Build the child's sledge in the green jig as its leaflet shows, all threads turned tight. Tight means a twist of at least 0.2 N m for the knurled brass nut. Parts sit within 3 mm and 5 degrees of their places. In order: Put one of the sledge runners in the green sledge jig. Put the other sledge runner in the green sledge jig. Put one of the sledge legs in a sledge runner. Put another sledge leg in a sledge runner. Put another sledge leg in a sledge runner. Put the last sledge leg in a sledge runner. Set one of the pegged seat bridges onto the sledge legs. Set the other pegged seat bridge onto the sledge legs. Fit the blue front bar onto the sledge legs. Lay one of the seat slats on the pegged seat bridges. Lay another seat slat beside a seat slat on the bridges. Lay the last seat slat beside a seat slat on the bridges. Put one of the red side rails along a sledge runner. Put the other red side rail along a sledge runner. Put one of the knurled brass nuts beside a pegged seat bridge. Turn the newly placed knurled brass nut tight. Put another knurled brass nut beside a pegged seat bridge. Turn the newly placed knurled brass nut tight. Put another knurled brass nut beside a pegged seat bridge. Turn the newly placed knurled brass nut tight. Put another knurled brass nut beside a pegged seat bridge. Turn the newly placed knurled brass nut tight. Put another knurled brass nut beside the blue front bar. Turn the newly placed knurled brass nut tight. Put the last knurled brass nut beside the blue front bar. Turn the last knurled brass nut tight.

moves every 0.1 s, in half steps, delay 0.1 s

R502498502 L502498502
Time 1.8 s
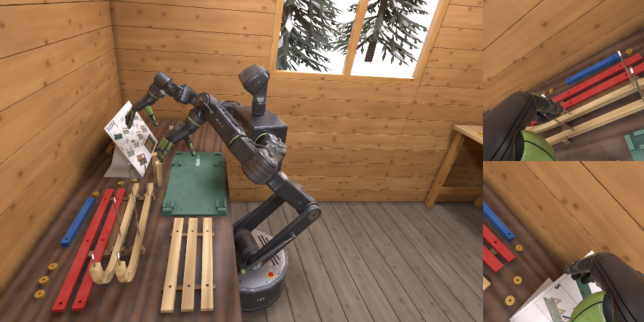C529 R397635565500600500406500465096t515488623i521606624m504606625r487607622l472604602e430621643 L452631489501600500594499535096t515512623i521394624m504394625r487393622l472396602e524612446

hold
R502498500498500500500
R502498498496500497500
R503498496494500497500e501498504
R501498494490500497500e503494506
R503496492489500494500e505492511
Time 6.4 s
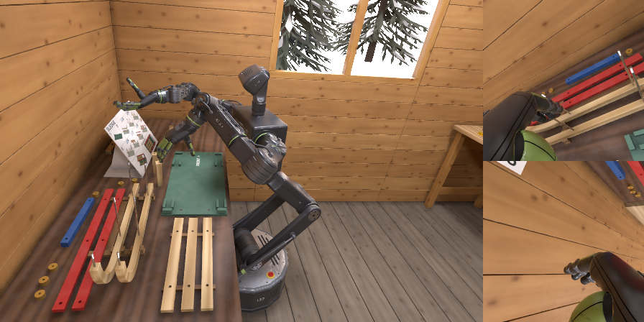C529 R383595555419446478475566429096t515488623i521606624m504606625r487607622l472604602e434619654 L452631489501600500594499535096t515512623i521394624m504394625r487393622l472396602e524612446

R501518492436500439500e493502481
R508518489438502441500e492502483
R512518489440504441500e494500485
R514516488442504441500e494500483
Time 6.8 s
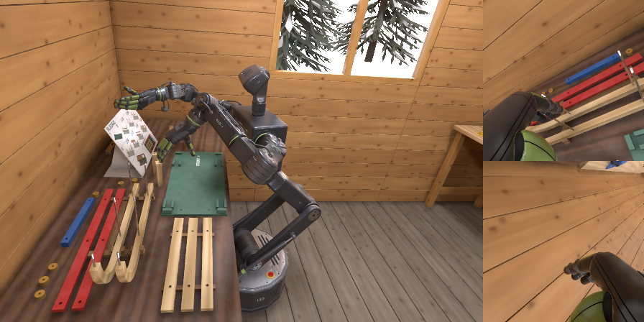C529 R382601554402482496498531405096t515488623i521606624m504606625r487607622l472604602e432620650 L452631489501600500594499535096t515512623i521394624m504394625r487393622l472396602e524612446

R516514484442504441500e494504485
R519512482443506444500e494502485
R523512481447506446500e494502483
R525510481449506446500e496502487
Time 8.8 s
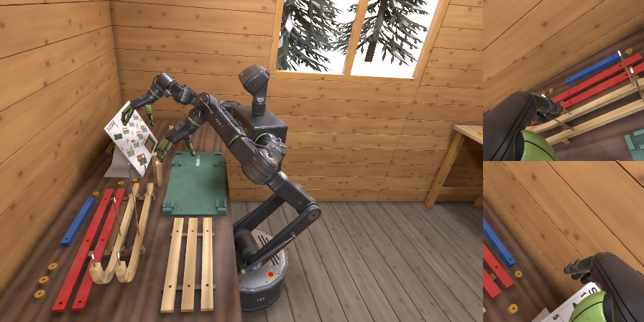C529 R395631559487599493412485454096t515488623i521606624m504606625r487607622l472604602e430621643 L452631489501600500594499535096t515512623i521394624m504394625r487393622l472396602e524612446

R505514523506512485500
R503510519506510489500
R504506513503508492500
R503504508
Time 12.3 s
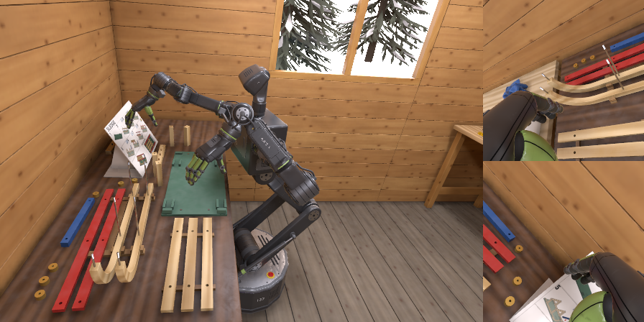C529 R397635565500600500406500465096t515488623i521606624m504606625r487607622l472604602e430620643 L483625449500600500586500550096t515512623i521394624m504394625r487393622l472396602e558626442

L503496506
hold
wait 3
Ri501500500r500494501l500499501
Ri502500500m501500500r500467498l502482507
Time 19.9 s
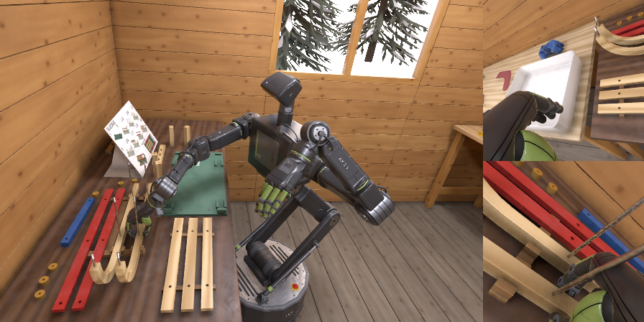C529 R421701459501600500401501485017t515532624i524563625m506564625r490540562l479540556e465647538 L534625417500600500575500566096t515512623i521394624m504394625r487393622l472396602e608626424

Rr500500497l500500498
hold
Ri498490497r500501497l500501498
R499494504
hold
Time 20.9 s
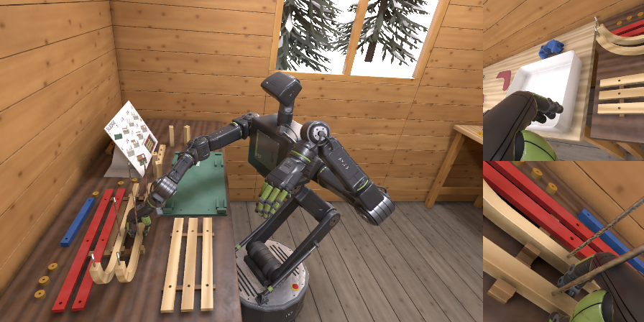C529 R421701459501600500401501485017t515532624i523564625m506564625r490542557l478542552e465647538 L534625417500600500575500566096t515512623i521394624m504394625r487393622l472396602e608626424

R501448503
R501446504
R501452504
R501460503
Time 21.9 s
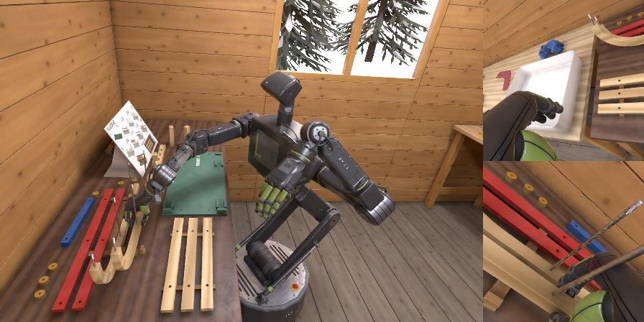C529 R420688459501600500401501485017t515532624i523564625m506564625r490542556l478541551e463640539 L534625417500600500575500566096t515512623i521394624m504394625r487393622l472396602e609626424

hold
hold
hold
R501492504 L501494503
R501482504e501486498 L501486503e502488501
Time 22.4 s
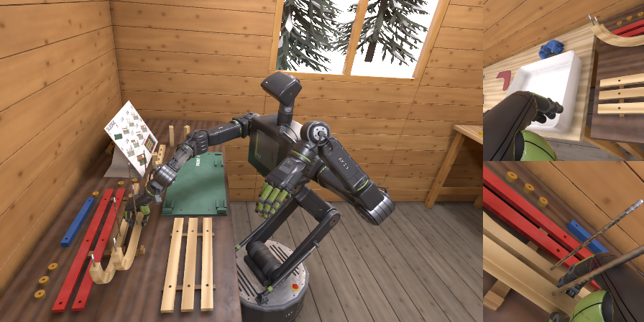C529 R420688459501600500401501485017t515532624i523564625m506564625r490542556l478541551e463640539 L534625417500600500575500566096t515512623i521394624m504394625r487393622l472396602e609626424

R501468503e503472497 L501472504e502474501
R501456503e503462497 L501458504e498464499
R503450503e503460497 L501452504e494462498
R502456505e503464497 L501458503e496466499
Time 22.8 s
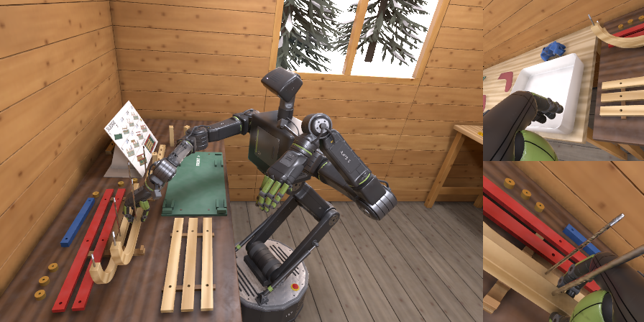C529 R420682459500600500401500485017t515532624i523564625m506564625r490542556l478541551e463635539 L534618417500600500575500566096t515512623i521394624m504394625r487393622l472396602e608621424

R501458504e503464497 L501462503e500466500
R501462504e503464497 L501464503e502466501
R501460503e504464495 L502462505e503468499
R501456503e504462495 L502460505e501464498
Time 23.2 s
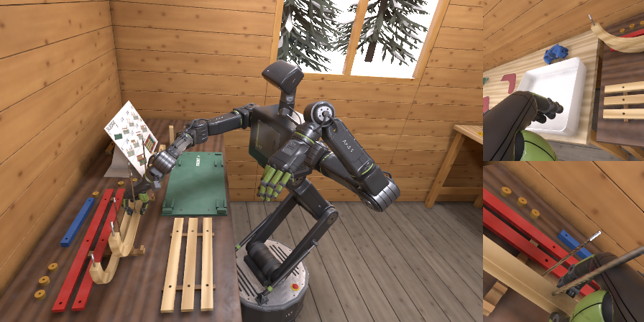C529 R421674459501600500401501485017t515532624i523564625m506564625r490542556l478541551e463628539 L534610417500600500575500566096t515512623i521394624m504394625r487393622l472396602e608614424

R501454503e504458495 L501458504e503460499
R502452505e503454497 L501452504e500456500
R502452505e503454497 L501452504e500456500
R501450504e504454495 L501452503e502456501
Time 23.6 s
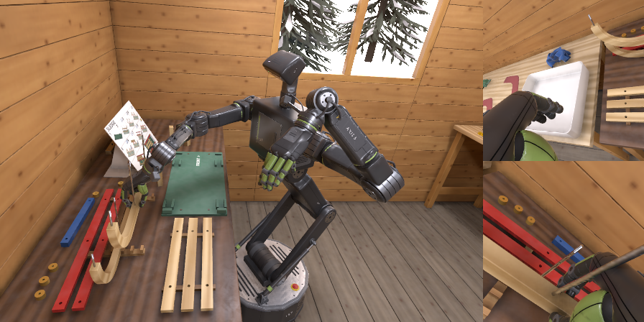C529 R421665459500600500401501485017t515532624i523564625m506564625r490542556l478541551e463619539 L534601417500600500575500566096t515512623i521394624m504394625r487393622l472396602e608605424

R501452503e504458495 L501456503e503460499
R503454503e504458495 L503458503e502462501
R503458503e504462495 L502462505e502464501
R501462504e504466495 L501464504e501470498
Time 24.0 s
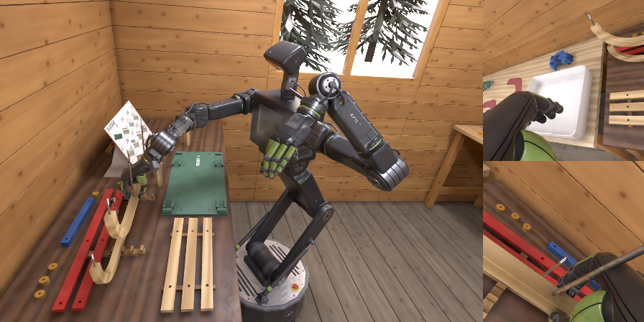C529 R421656459500600500401501485017t515532624i523564625m506564625r490542556l478541551e463610539 L534592417500600500575500566096t515512623i521394624m504394625r487393622l472396602e608596424

R501466504e504466495 L501468504e504468499
R501474504e504470495 L501476504e508472501
R501486504
hold
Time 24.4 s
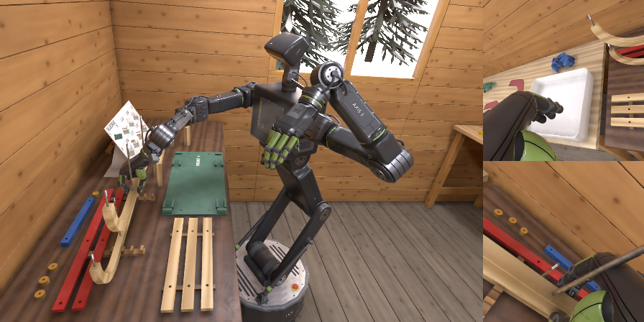C529 R420651459501600500401501485017t515532624i523564625m506564625r490542556l478541551e463603539 L534587417500600500575500566096t515512623i521394624m504394625r487393622l472396602e608589424

hold
hold
hold
B500500501
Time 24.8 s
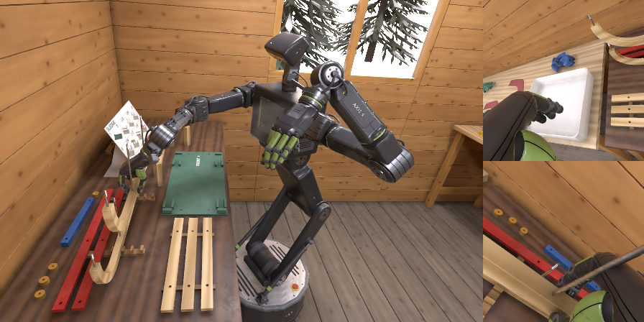C529 R420651459500600500401501485017t515532624i523564625m506564625r490542556l478541551e463602539 L534587417500600500575500566096t515512623i521394624m504394625r487393622l472396602e609589424

B497497509
B493491523
R506492506499500502500 B489484539
B485479552
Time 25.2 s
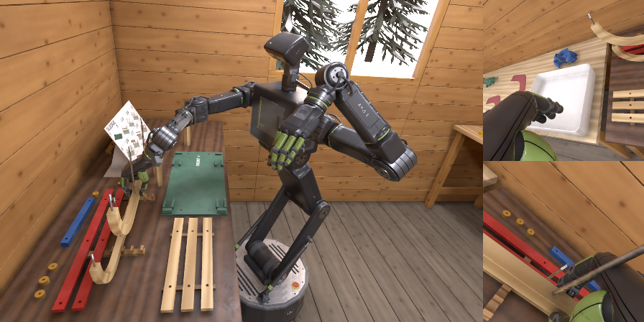C529 R425651455501600500402501481017t515532624i523564625m506564625r490542556l478541551e463602538 L540588418500600501572500569096t515512623i521394624m504394625r487393622l472396602e613589428

B482474563
B481471569
B481471571
B481472569
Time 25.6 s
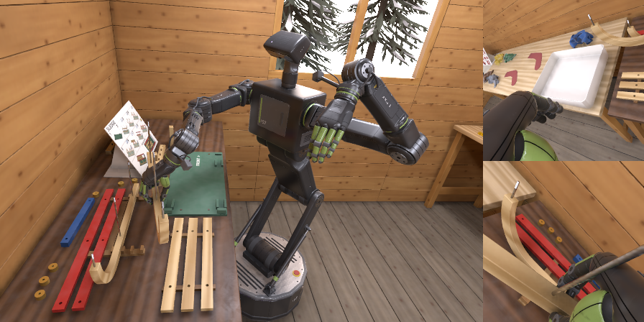C529 R445650446500600500407500463017t515532624i523564625m506564625r490542556l478541551e466602535 L565587432499600500558500581096t515512623i521394624m504394625r487393622l472396602e633589452

B483475562
L500498500 B486479552
B489484538
B493491523
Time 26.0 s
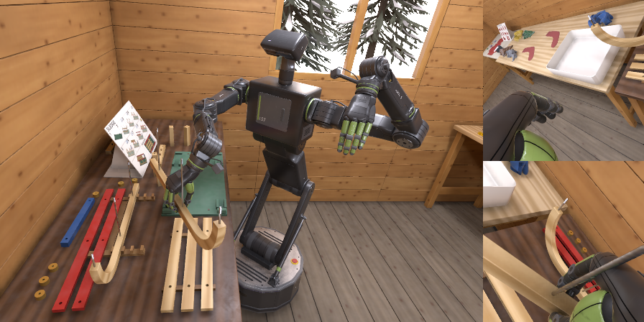C529 R465650440500600500415500447017t515532624i523564625m506564625r490542556l478541551e472602530 L586587447500600500543500590096t515512623i521394624m504394625r487393622l472396602e650589480

hold
hold
hold
hold
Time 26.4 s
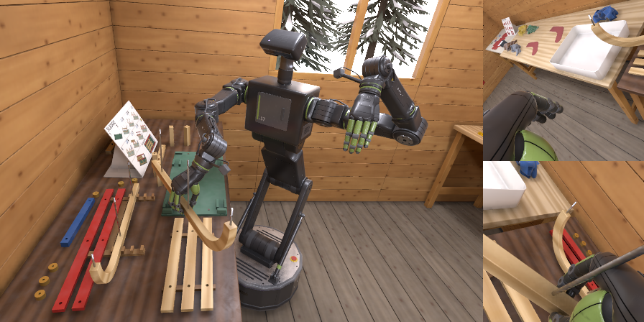C529 R468651439500600500416500445017t515532624i523564625m506564625r490542556l478541551e474602529 L589587448500600500541500591096t515512623i521394624m504394625r487393622l472396602e654589487

hold
hold
hold
hold
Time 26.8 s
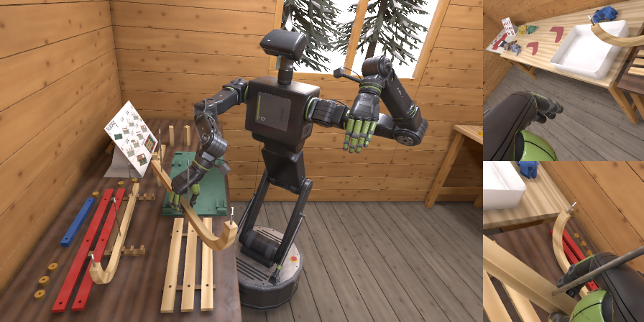C529 R468651439500600500416500445017t515532624i523564625m506564625r490542556l478541551e473602530 L589587449500600500541500591096t515512623i521394624m504394625r487393622l472396602e654589487

hold
L500498503 E495500
E475500
E443500
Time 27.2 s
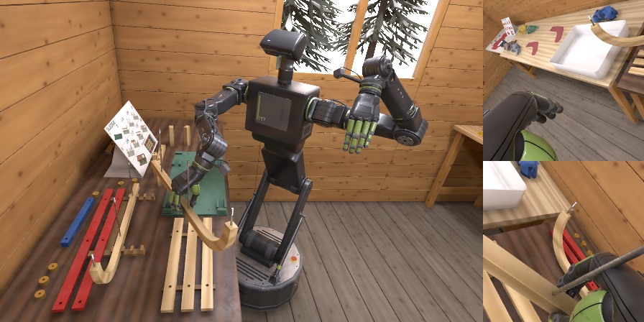C529 R468651439500600500417500445017t515532624i523564625m506564625r490542556l478541551e473602530 L589587449500600500541500591096t515512623i521394624m504394625r487393622l472396602e654589487

Rm500491497r500501500 E408499
E382499
R500494504 E371499
E377499
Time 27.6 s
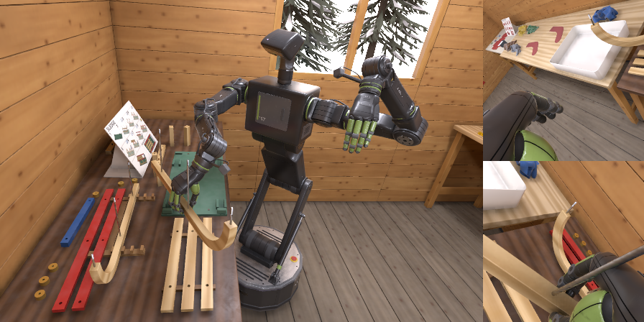C529 R468651439500600500416500445017t515532624i523564625m506564625r490543556l478541551e473602530 L589587449500600500541500591096t515512623i521394624m504394625r487393622l472396602e654589487

E399499
E434500
hold
hold
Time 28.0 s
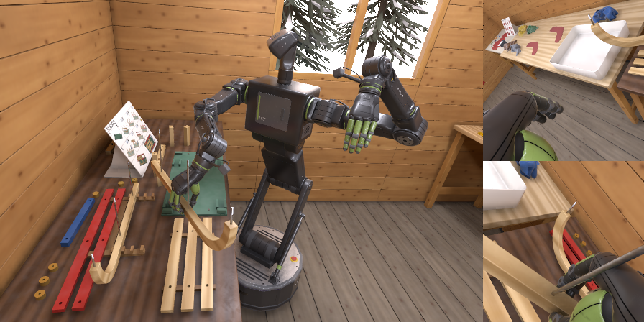C529 R468651439500600500416500445017t515532624i523564625m507564625r490543556l478541551e473602530 L589587449500600500541500591096t515512623i521394624m504394625r487393622l472396602e654589487

hold
hold
hold
hold
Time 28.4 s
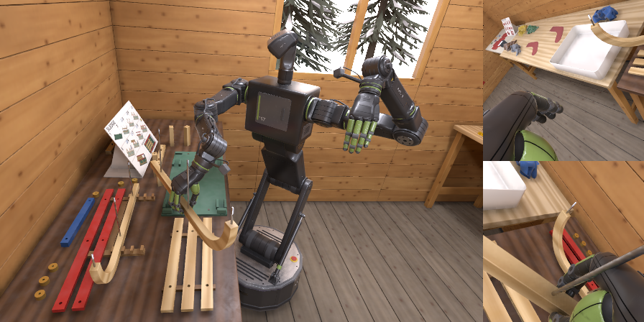C529 R468651439500600500416500445017t515532624i523564625m507564625r490543556l478541551e473602530 L589587449500600500541500591096t515512623i521394624m504394625r487393622l472396602e654589487

R498480506
R499466510500498500500
R492466531500486500500
R486480555500472500500
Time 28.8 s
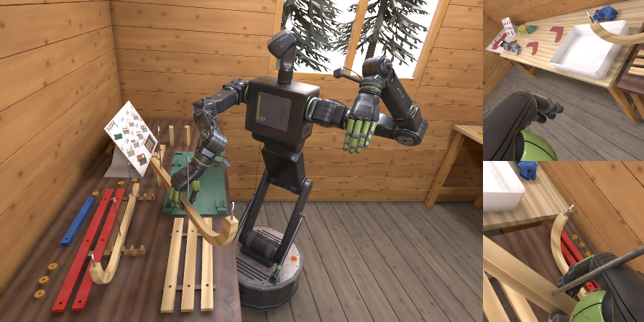C529 R468647440500600500417500444017t515532624i523564625m507564625r490543556l478541551e472601530 L589587449500600500541500591096t515512623i521394624m504394625r487393622l472396602e654589487

R477494576500462500500
R478504586500456498500
R478508590502454498500e408510591
R478508592502452498500
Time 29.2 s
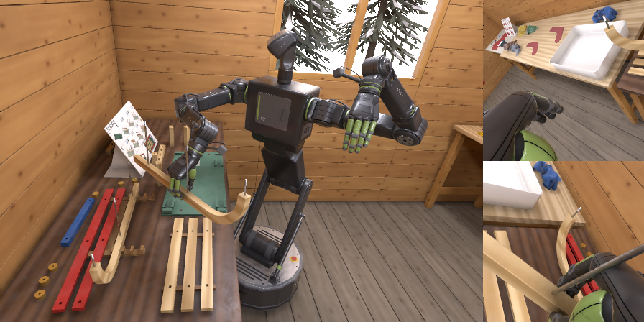C529 R464647455500600499436499423017t516532624i523564625m506563625r490543556l478541551e451603544 L588587449500600500541500591096t515512623i521394624m504394625r487393622l472396602e654589487

R478508590502452498500
R478510588500454498500
R478510590500454498500
R476508590502454500500
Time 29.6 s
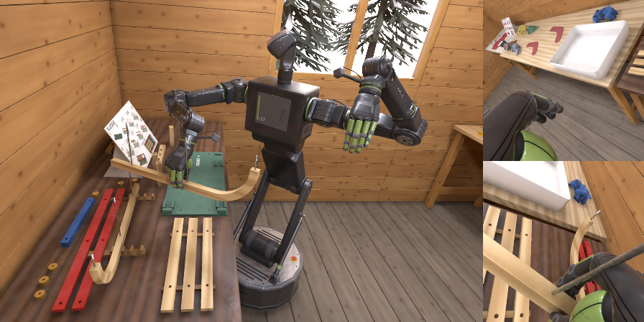C529 R459650474500600499466500406017t516532624i523564625m507564625r490543556l478541551e435605565 L589587449500600500541500591096t515512623i521394624m504394625r487393622l472396602e654589487

R476508588502452500500
R478508588500452498500e475500598
R478510588500454498500e481496598
R476510588502454498500e488494589
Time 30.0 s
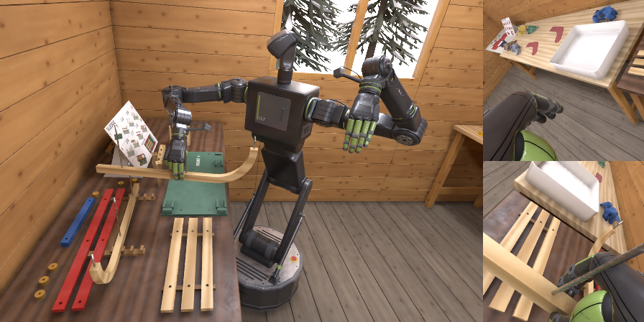C529 R454652492500600500500500400017t516532624i523564625m507564625r490543556l478541551e428607586 L588587449500600500541500591096t515512623i521394624m504394625r487393622l472396602e654589487

R478508588502454498500
R476508588500454498500
R478510588500454498500
R478508588500454500500
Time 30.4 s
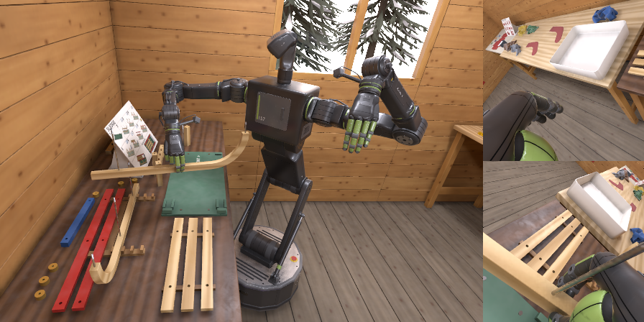C529 R448655511501600501533500406017t516532624i523564625m507564625r490543556l478541551e426606605 L588587449500600500541500591096t515512623i521394624m504394625r487393622l472396602e654589487

R478508588500452500500
R478510588502452500500
R478510586502454498500
R478508586502454498500
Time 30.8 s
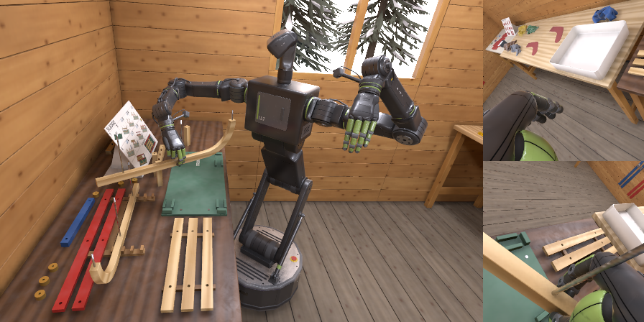C529 R444658529500600501563501422017t516532624i523564625m507564625r490543556l478541551e428606619 L588587449500600500541500591096t515512623i521394624m504394625r487393622l472396602e654589487

R478508588502454500500
R478508588502454500500
R478510588502454500500
R478510588502454500500
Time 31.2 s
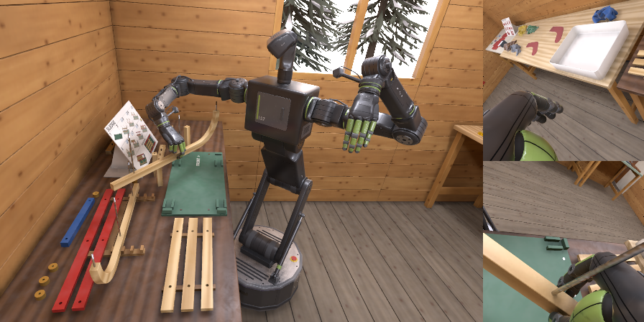C529 R438661547500600502585501448017t516532624i523564625m507564625r490543556l478541551e430604628 L588587449500600500541500591096t515512623i521394624m504394625r487393622l472396602e654589487

R478510588502454500500
R478508588502452498500
R478510588502452500500 L502498502
R480512586502454500500
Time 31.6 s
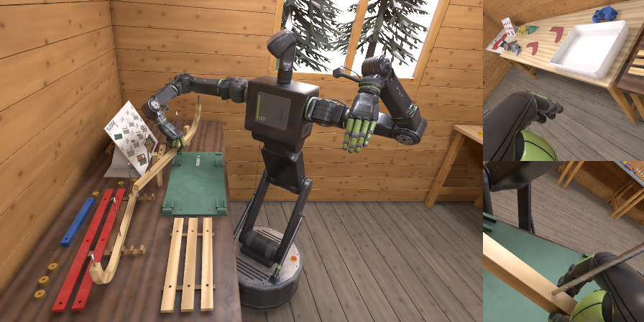C529 R433664566500600502598501480017t516532624i523564625m507564625r490543556l478541551e433603634 L588587449500600500541500591096t515512623i521394624m504394625r487393622l472396602e654589487

R481520579502458500500
R485532567502466500500
R491548545502478500500t501520493i499490497m499490496
R496558524502488500500
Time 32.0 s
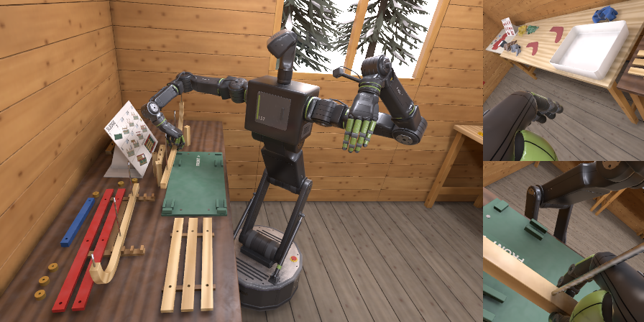C529 R429670581499600502600501508017t515532624i523564625m507564625r490543556l478541551e435602638 L588587449500600500541500591096t515512623i521394624m504394625r487393622l472396602e654589487

R501560510
R500554502
R502540500
R502528502
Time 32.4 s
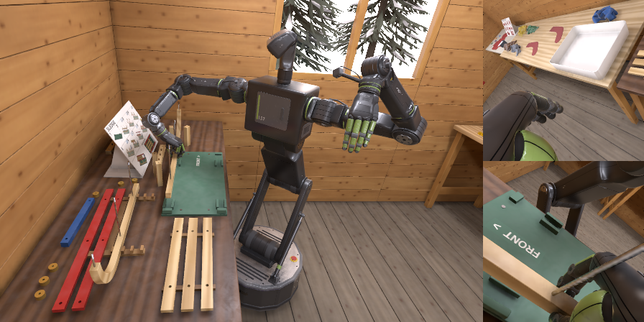C529 R429683583499600503599501511017t515532624i524564625m506564625r490543556l478541551e434605636 L588587449500600500541500591096t515512623i521394624m504394625r487393622l472396602e654589487

R502518502
R502512500
R502508500
R502508502
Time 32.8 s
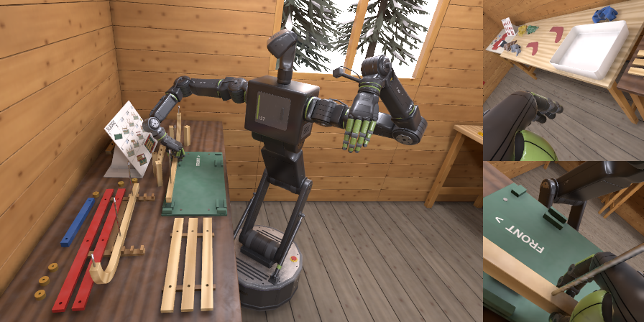C529 R429688582499600503599501511017t515532624i524564625m506564625r490543556l478541551e433607634 L588587449500600500541500591096t515512623i521394624m504394625r487393622l472396602e654589487

R502506502
R502504502
R502500500
R502498500498500500500
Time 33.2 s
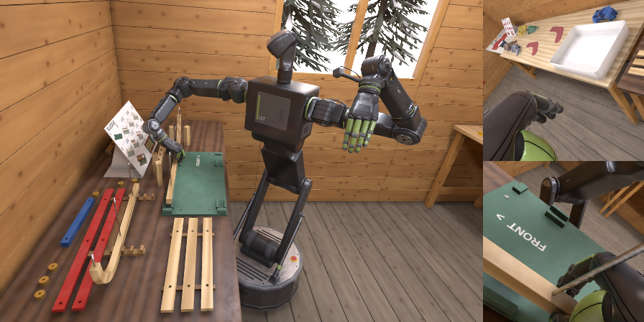C529 R429690583499600503599501511017t515532624i524564625m506564625r490543556l478541551e433607634 L588587449500600500541500591096t515512623i521394624m504394625r487393622l472396602e654589487

hold
R502494502
R502496502
R502504500
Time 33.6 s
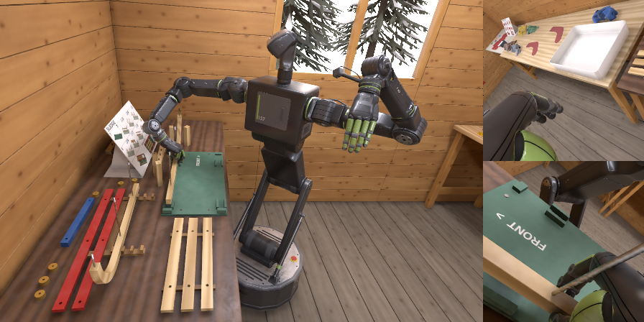C529 R429690583499600502599501511017t515532624i524564625m506564625r490543556l478541551e433607634 L588587449500600500541500591096t515512623i521394624m504394625r487393622l472396602e654589487

R500512500500500496500e493502484
R500514498e495504486
R500510496
R502506500
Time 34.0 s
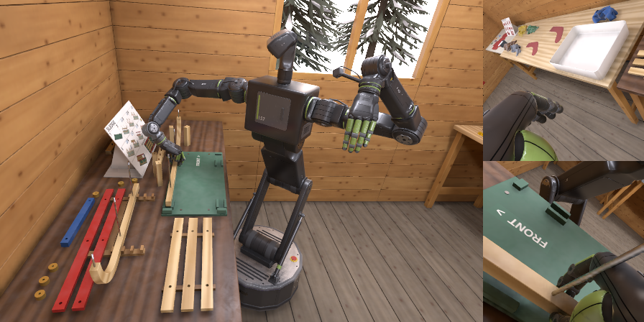C529 R428694582501600502599499511017t515532624i524564625m506564625r490543556l478541551e432608632 L588587449500600500541500591096t515512623i521394624m504394625r487393622l472396602e654589487

R500502500498502500500
R500498502500504500500
R500498502500504502500
R500498500500504502500
